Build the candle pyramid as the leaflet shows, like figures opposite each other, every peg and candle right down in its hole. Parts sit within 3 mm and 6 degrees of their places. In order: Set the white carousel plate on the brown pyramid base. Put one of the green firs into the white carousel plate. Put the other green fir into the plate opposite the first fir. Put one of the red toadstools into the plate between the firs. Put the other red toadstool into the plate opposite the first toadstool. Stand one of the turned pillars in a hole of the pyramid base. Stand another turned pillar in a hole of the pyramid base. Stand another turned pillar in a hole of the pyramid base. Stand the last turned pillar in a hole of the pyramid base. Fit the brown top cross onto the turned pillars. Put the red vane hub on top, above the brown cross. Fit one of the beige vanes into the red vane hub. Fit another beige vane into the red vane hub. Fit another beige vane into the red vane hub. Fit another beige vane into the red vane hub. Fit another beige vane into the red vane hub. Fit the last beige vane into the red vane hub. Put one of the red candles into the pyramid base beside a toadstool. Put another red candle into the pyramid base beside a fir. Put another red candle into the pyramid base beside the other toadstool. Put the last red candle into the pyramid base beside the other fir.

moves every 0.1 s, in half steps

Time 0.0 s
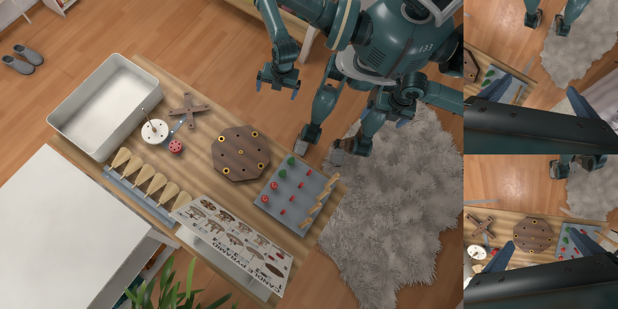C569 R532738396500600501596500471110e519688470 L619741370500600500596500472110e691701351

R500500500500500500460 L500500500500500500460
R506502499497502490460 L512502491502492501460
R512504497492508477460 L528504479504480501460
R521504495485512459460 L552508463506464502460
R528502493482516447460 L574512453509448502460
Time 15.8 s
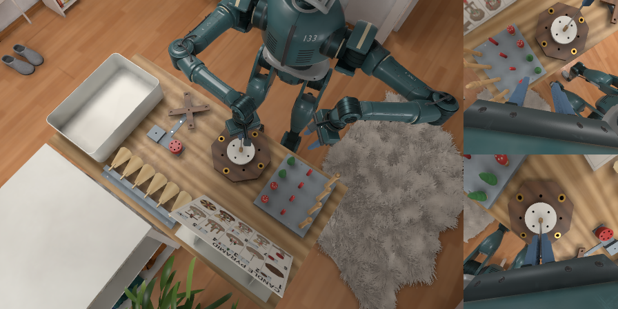C569 R503768370500600500407500464005e452720425 L560754358466594496486499599046e652715367

R500500500 L500542500500500506500
R500482500 L499568498499500508500
R500456500 L497586500499498511500
R500434500 L497596500498498513500
R494428505500500500526 L497600500498498513500
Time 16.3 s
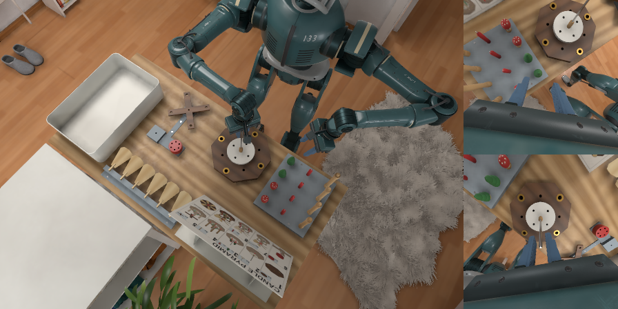C569 R502760370500600500406500465019e453716425 L559773357459591494485499599046e656722370

R469448519500502500500 L497596500499500514500
R439476534502506499500 L497588500498500513500e506520508
R417502547502508499500 L497570500498498510500e503512503
R408518552500508500500 L498548501
R408524552500508500500 L500524500500500503500
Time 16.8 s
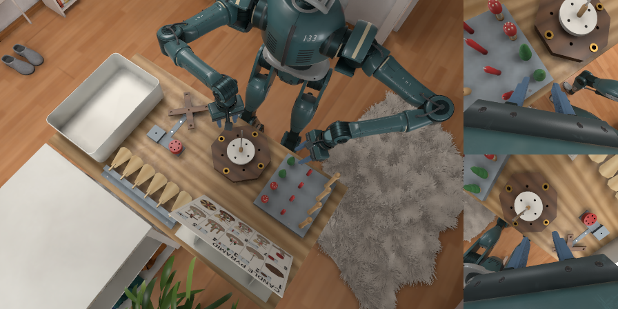C569 R489754378500600500405501468045e441715437 L559792357451587493485499599046e657727371

R406524554500508500500
R406524554501508502500
R406524554501508502500e461510586
R406526554502510499500e468506585
R406524554502510499500e473510586
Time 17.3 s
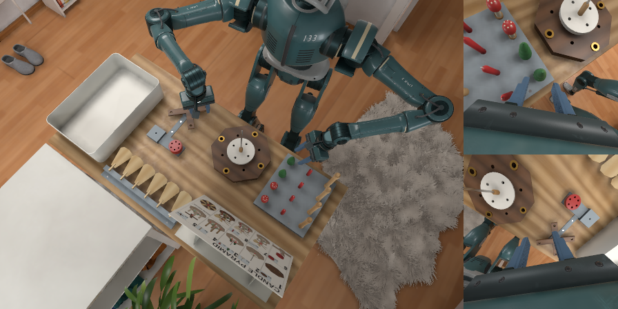C569 R462761393501600500403501477045e430719459 L559794357450586493485499599046e658727372

R405526555500508500500
R406524554501508502500
R411522550501508502500
R417522547500508500500
R435518537500506500500
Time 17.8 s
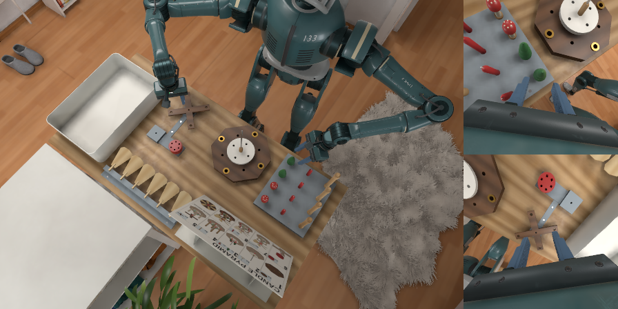C569 R438768406501600500401501484045e426722479 L559794357450587493485499599046e658727372

R454512526501504502500
R478506511
R493502504500502500500
hold
hold
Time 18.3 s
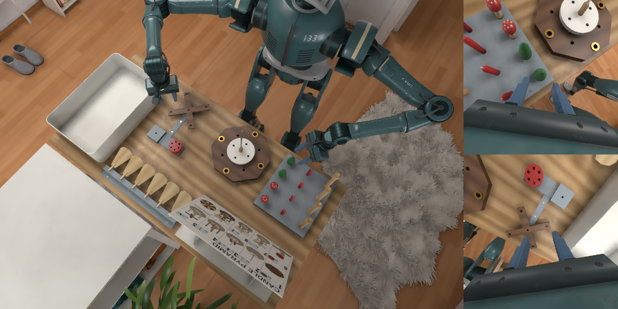C569 R432769410501600501401501486045e426723484 L559794357450587493485499599046e658727372

L490518498500498500500
L479536494
L474546494
L475544495
L482532497
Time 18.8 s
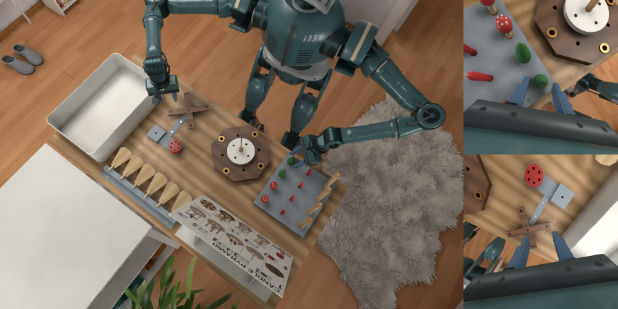C569 R432769410501600501401501486045e426723484 L554802356451587493484499599046e652731367

L490518498
L494508500
hold
hold
L500500500500500500460
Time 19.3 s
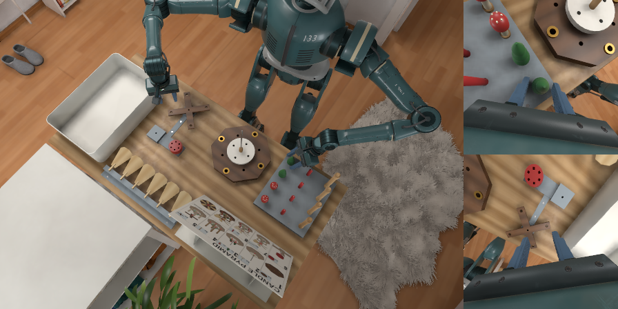C569 R432769410501600501401501486045e426723484 L552805356451587492484499599046e650732366

L500500500500500500460
L500500500500500500460
L500500500500500500467
hold
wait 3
L500490500
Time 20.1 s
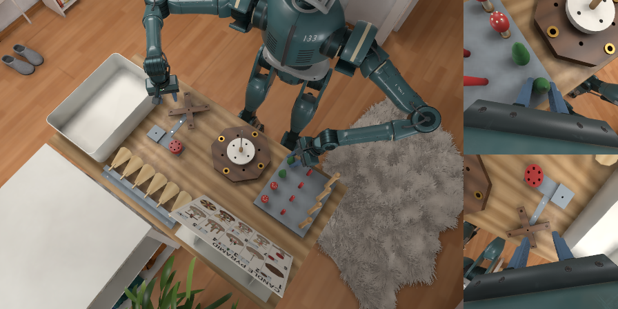C569 R432769410501600501401501486045e426723484 L552805356451587492484499599031e650732366

L500478500
L490464501
L476458502
L446468507
L418480512e424500454
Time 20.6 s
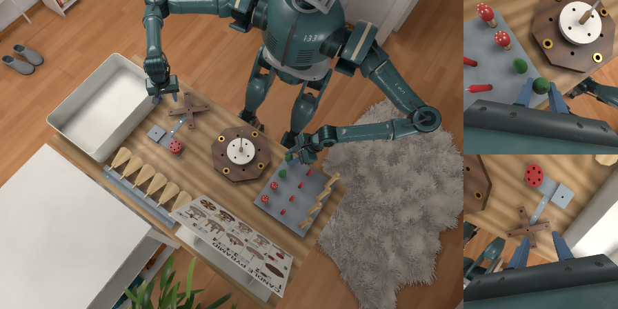C569 R432769410501600501401501486045e426723484 L547797356450587493484499599031e646731363

L404486514
L401484514
L401486516
L404486514
L408488513e407502480
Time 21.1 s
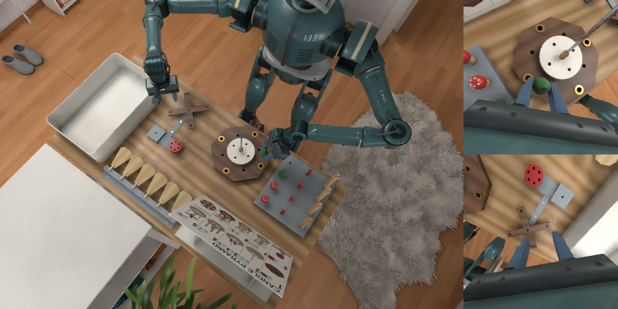C569 R432769410501600501401501486045e426722484 L521793360451587493484499599031e621733353

L420492511e416500488
L445506510e442504494
L473518505
L491516502
hold
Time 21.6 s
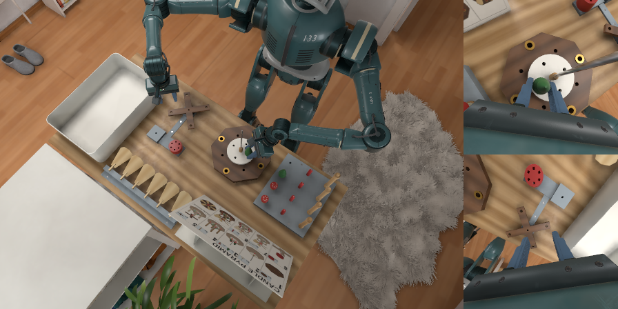C569 R432769410501600501401501486045e426723484 L509795362451587493484499599031e608734351

hold
L500506500
L500512500
L500514500
L500512500
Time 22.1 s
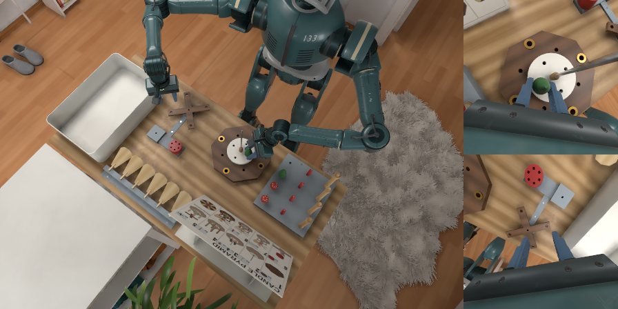C569 R432769410501600501401501486045e426723484 L509797362450587493484499599031e608735351

L500512500
L500512500
L499512498
L498516501
hold
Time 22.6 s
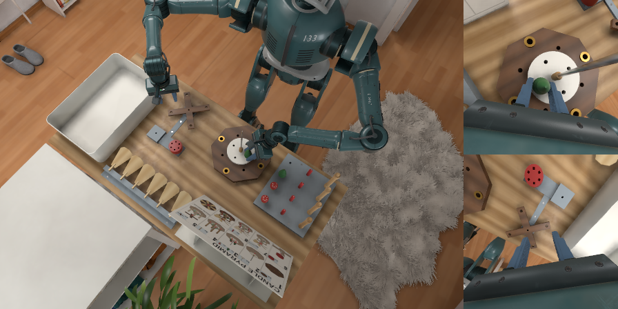C569 R432769410501600501401501486045e426723484 L509800361451587492484499599031e607737352

hold
hold
L500504500500502500510
L500504500500502500507
L500502500500500500500
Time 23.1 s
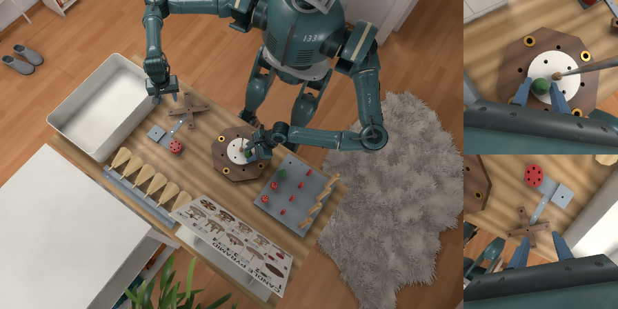C569 R432769410501600501401501486045e426723484 L509801361450587493484500599038e608737352

hold
L501496502
L510480502
L523464502500498500508
L541452502500490500500
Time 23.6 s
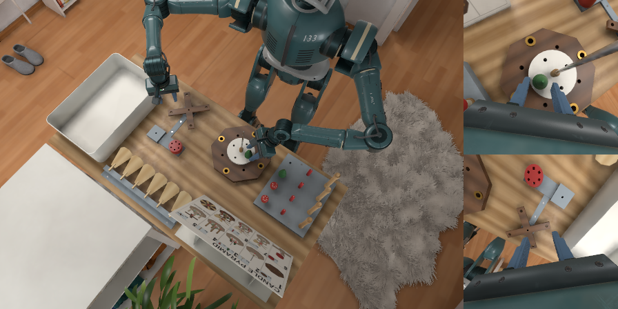C569 R432769410501600501401501486045e426723484 L512795362450586492483500598046e610736352

L552454503500478500500
L562472502500464500500
L568494500500450500500e539500509
L566506494502444499500
L565508487502444499500
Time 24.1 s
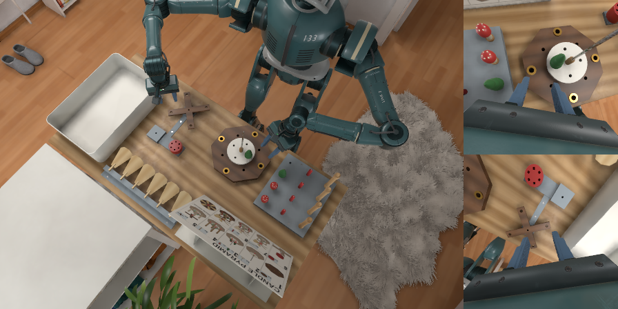C569 R432769410501600501401501486045e426723484 L529791362457587474446499584046e622734353

L560510475499444498500
L555510466499442498500
L552510456502442499500
L548508448502444499500e511502504
L539508453499452498500e506498500
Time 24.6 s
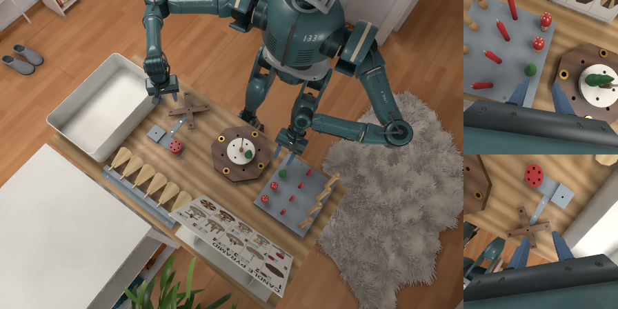C569 R432769410501600501401501486045e426723484 L543793351476587456412499547046e627737355

L528506465499464498500
L517504483500480500500
L506502492
hold
hold
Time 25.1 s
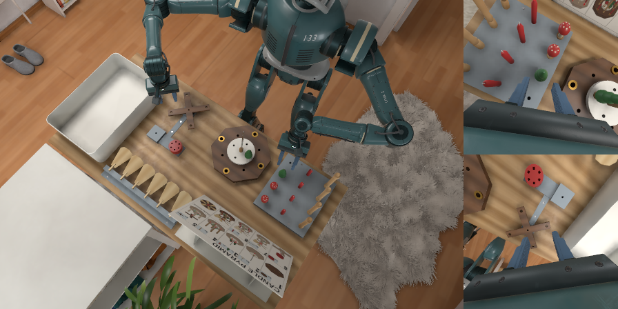C569 R432769410501600501401501486045e426723484 L546794348482587454407500536046e628737355

L495516491499500498500
L493534482
L489546478
L490544477
L494532484
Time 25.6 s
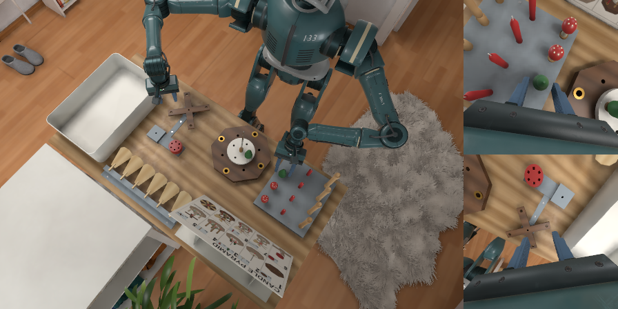C569 R432769410501600501401501486045e426723484 L544803343483587453406501535046e626741355

L495520491
hold
L499502498
hold
L502500499500500500460
L500500500500500500460
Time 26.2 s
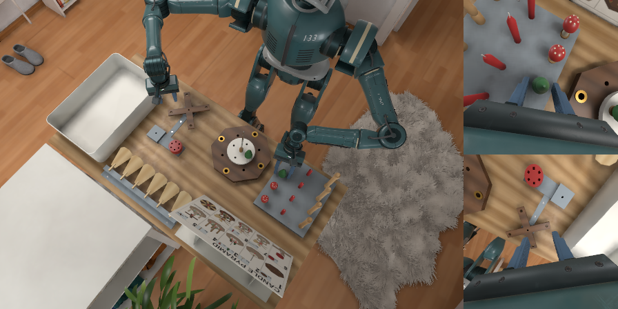C569 R432769410501600501401501486045e426723484 L543805342483587453407500536045e625742356

L500500500500500500460
L500500500500500500464
hold
hold
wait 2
L500490500
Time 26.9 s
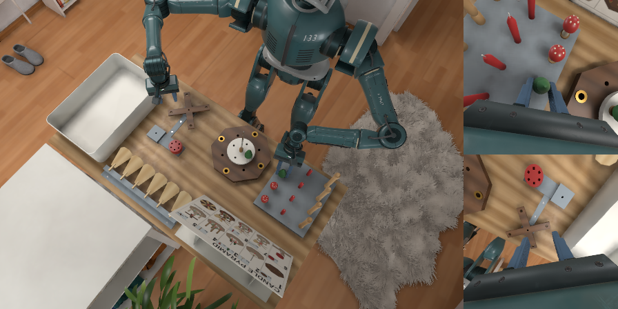C569 R432769410501600501401501486045e426723484 L543805342483587453407500536030e625742356

L500478503
L492462509500496500500
L484456521500490500500e472486489
R500500500 L465460545500480500500e436494484
L451468568500472500500
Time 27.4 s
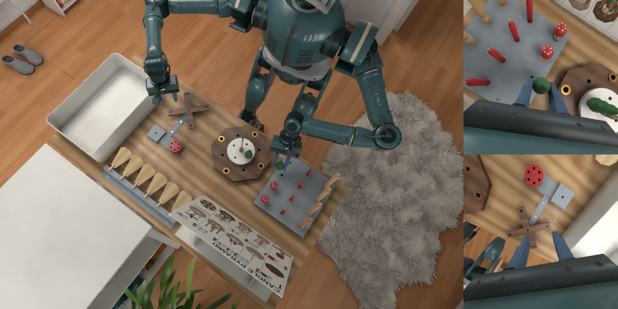C569 R432769410501600501401501486045e426723484 L538796349487587452403500526030e619739354

L443472578499466498500
L441472582500464500500e371504500
L441474582500464500500e365474505
L441474579500466500500e365456515
L435478574502464499500e366448528
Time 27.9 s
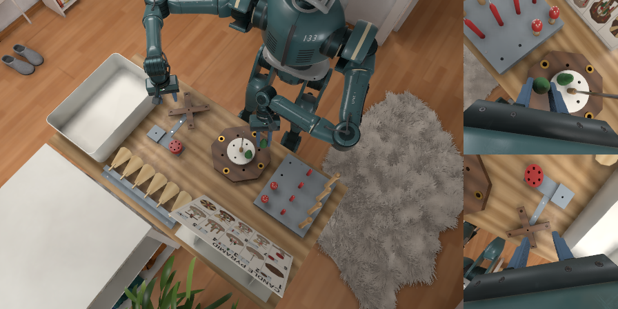C569 R432769410501600501401501486045e426723484 L523788370503586450400500495030e585737354

L427484565502462499500e368442542
L416498537500460500500e384442549
L410510509500460500500e396450557
Re503498500 L410518487500464500500e419470556
L422522480500472503500e439498549
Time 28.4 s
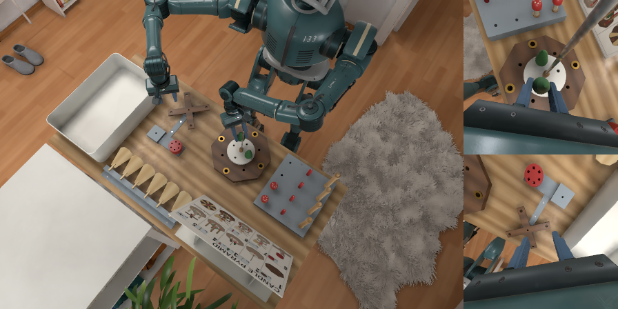C569 R432769410501600501401501486045e426723484 L501789375521586454408502460030e556725367

L446528483500482503500e462518535
L472534489500492503500
L490522495
hold
hold
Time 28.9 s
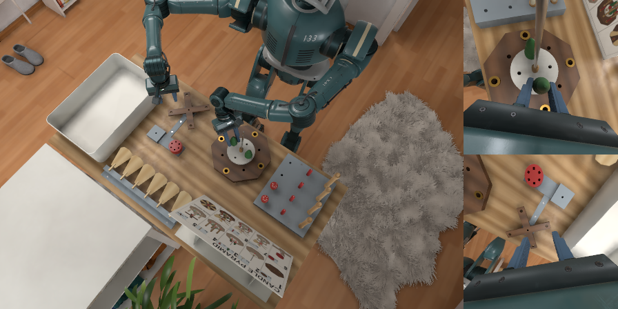C569 R432769410501600501401501486045e426723484 L495794373523587455411500455030e550728372

L500502500
hold
L501508502
L501514502
L501514502
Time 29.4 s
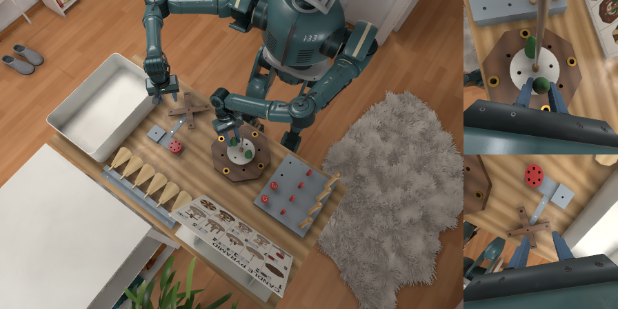C569 R432769410501600501401501486045e426723484 L495796373523587455411500455030e550729373

L500512500
L500512500
L500514500
L500514500
L500512500
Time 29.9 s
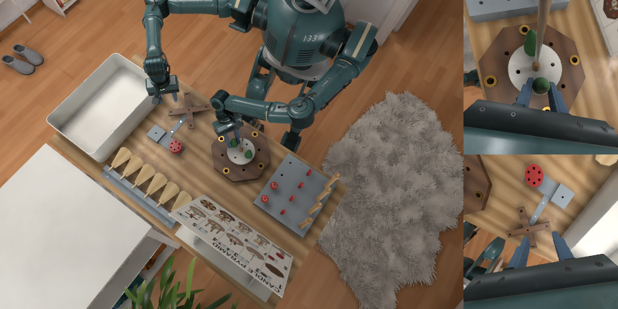C569 R432769410501600501401501486045e426723484 L495800373523587455411500455030e550731373

hold
hold
hold
L500502500500500500510
L500502500500500500508
L500502500
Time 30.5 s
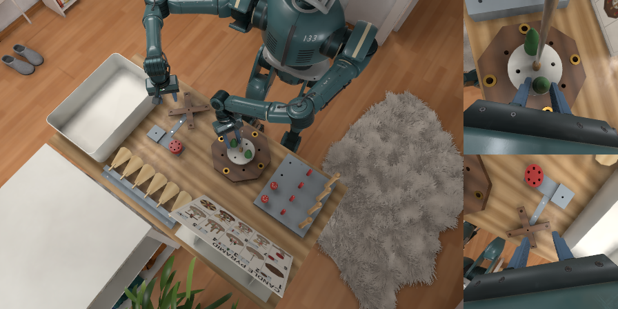C569 R432769410501600501401501486045e426723484 L495800374523586455411500455038e550731373

hold
L498490504
L493472514
L494452524500502500506
L499436527500506500500
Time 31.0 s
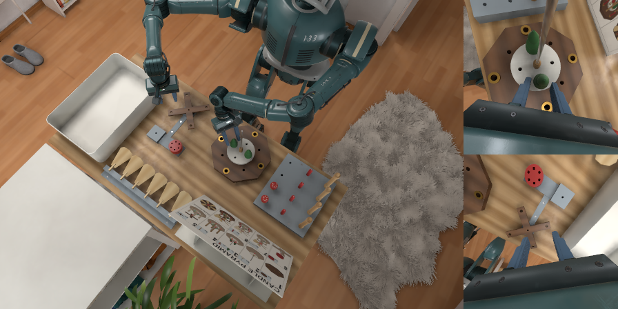C569 R432769410501600501401501486045e426723484 L494795376522587455410500456043e549729374

L521428522500518500500
L549426511500532500500
L570428498502544499500e566420448
L579434488502550499500e585412449
L579450475500552497500
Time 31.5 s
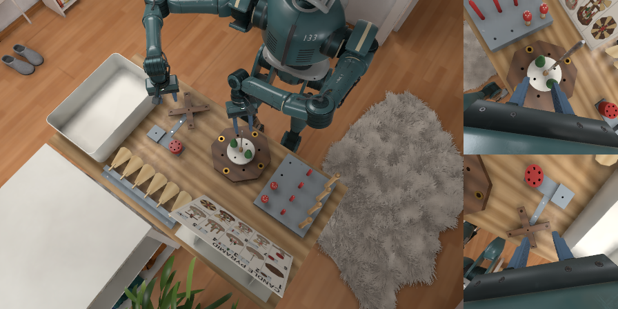C569 R432769410501600501401501486045e426722484 L505778379510587451402500480044e562711364

L576474459500554497500
L566498439502554499500
L557522422502552499500e634518454
L548538414500550500500
L542546414500548500500
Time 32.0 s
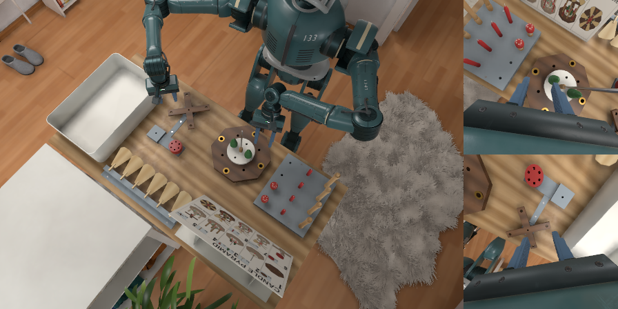C569 R432769410501600501401501486045e426722484 L522776364486587452404500528044e595710352

L541546415500546500500
L539546414500546500500
L539544417500546500500
L539544419500544500500e585510514
L532534433500538500500e561504513
